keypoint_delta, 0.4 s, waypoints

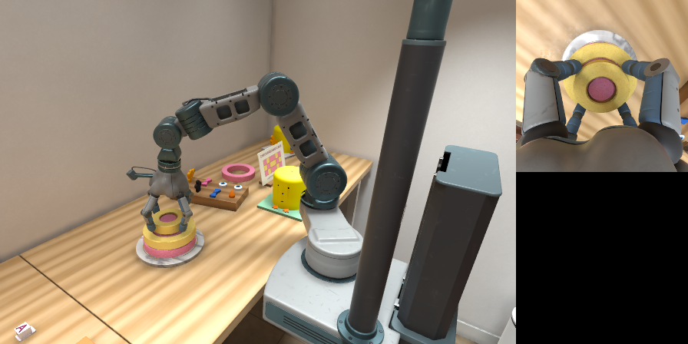R -245 509 791, -10 99 3, 59 4 80, 95, tips 0 -58 158, 57 0 158, 0 56 158, -57 0 158. Base. Camera 609, 1 41 91, 100 -3 0

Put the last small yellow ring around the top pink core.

R500504500503500504497500496t500501500i499500500m500499500r501500500
